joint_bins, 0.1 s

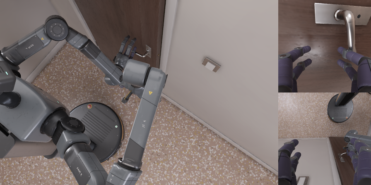R joints 31 121 -12 119 -56 96 109, 389 -365 1369, 0 0 -100, 0 100 0, 151, tips 22 -87 176, 22 87 176, -22 87 176, -22 -87 176. L joints 97 -14 -136 87 -152 95 -43, 671 -69 1055, 97 21 -9, -9 -1 -100, 79, tips 22 47 175, 22 -51 176, -22 -50 176, -22 50 176. Torso joints 795. Camera 225 -546 2308, 17 19 -97, 59 -80 -6

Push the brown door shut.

129 128 129 128 129 129 128 255 128 128 128 128 128 128 128 128 128 128 128 128 127 129 130 122 128 126 125 150 129 129 128 128 128 128 128 128 128 128 128 128 126
